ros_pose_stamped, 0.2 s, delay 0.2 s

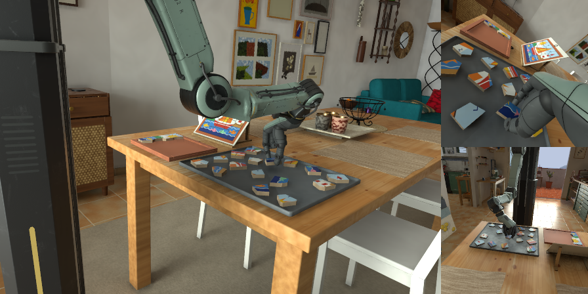R 539 216 46, 0 -1 -100, -3 100 -1, 19, tips 20 30 149, 20 82 150, 8 53 77, -13 50 69. Base. Camera -23 -691 371, 36 89 -27, 93 -36 5
pose: {position: {x: 0.5392, y: 0.2160, z: 0.0459}, orientation: {x: -0.015, y: 1.000, z: -0.003, w: 0.002}}
gripper: {position: 0.0191}
thumb: {thumb_x: 0.0195, thumb_y: 0.0296, thumb_z: 0.1486}
index: {index_x: 0.0199, index_y: 0.0821, index_z: 0.1500}
middle: {middle_x: 0.0082, middle_y: 0.0535, middle_z: 0.0768}
ring: {ring_x: -0.0133, ring_y: 0.0502, ring_z: 0.0690}
base: {forward: 0.0000, left: 0.0000, turn_left: 0.000}

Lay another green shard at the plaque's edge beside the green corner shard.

pose: {position: {x: 0.4727, y: 0.2850, z: 0.0665}, orientation: {x: 0.100, y: 0.995, z: -0.011, w: -0.002}}
gripper: {position: 0.0037}
thumb: {thumb_x: 0.0207, thumb_y: 0.0406, thumb_z: 0.1464}
index: {index_x: 0.0213, index_y: 0.0715, index_z: 0.1478}
middle: {middle_x: 0.0082, middle_y: 0.0539, middle_z: 0.0763}
ring: {ring_x: -0.0138, ring_y: 0.0510, ring_z: 0.0679}
base: {forward: 0.0000, left: 0.0002, turn_left: 0.000}
